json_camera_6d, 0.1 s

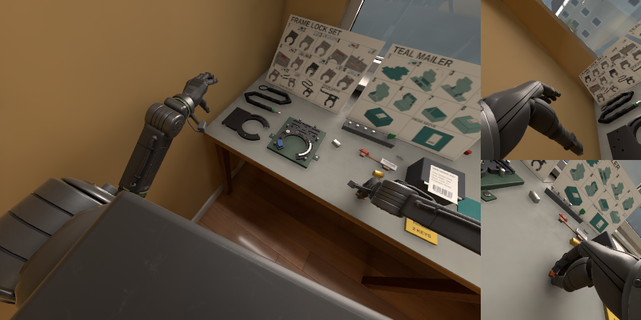R 418 117 604, 0 54 84, 68 -62 39, 4, tips 12 29 105, 20 45 106, 5 47 105, -8 34 51, -18 33 46. L -96 -210 570, 28 -16 95, -28 93 24, 81, tips 13 10 103, 18 -89 104, 3 -90 105, -11 -90 102, -24 -88 86. Base. Camera 1365, 0 -54 -84
{"right": {"position": [0.418, 0.117, 0.604], "rotation": [-0.732, -0.573, 0.369, 0.681, -0.619, 0.391], "gripper": 0.004, "thumb": [0.012, 0.029, 0.105], "index": [0.020, 0.045, 0.106], "middle": [0.005, 0.047, 0.105], "ring": [-0.008, 0.034, 0.051], "little": [-0.018, 0.033, 0.046]}, "left": {"position": [-0.096, -0.210, 0.570], "rotation": [0.917, 0.334, -0.219, -0.280, 0.929, 0.242], "gripper": 0.081, "thumb": [0.013, 0.010, 0.103], "index": [0.018, -0.089, 0.104], "middle": [0.003, -0.090, 0.105], "ring": [-0.011, -0.090, 0.102], "little": [-0.024, -0.088, 0.086]}, "base": [0.000, 0.000, 0.000]}

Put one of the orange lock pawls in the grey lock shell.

{"right": {"position": [0.418, 0.117, 0.603], "rotation": [-0.732, -0.573, 0.369, 0.682, -0.619, 0.391], "gripper": 0.000, "thumb": [0.014, 0.044, 0.100], "index": [0.018, 0.037, 0.103], "middle": [0.005, 0.041, 0.102], "ring": [-0.008, 0.034, 0.049], "little": [-0.018, 0.033, 0.044]}, "left": {"position": [-0.095, -0.211, 0.571], "rotation": [0.917, 0.333, -0.220, -0.280, 0.929, 0.242], "gripper": 0.081, "thumb": [0.013, 0.010, 0.103], "index": [0.018, -0.089, 0.104], "middle": [0.003, -0.090, 0.105], "ring": [-0.011, -0.090, 0.102], "little": [-0.024, -0.088, 0.086]}, "base": [0.000, 0.000, 0.000]}
